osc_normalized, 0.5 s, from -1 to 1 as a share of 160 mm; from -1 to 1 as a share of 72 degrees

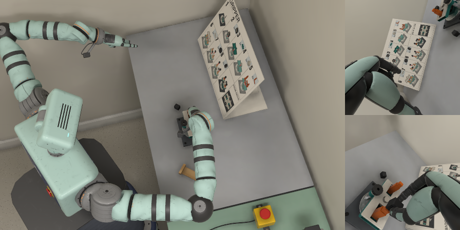R 512 -113 152, -1 0 -100, 44 90 -1, 5, tips 13 26 104, 13 49 105, 6 38 53. L 478 301 223, 45 8 -89, -63 73 -26, 61, tips 13 11 103, 13 -89 104, 5 -37 63. Base. Camera 74 -784 1838, 21 40 -89, 81 -59 -7

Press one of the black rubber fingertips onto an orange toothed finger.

[0.005, -0.003, -0.006, -0.004, -0.002, 0.002, 1.00, 0.000, 0.000, 0.000, 0.000, 0.000, 0.000, 0.000, 0.000, 0.000, 0.000, 0.000, 0.000, 0.000, 0.000, 0.000, -0.50, 0.000, 0.000, 0.000, 0.000, 0.000, 0.000, 0.000, 0.000, 0.000, 0.000, 0.000, 0.000]
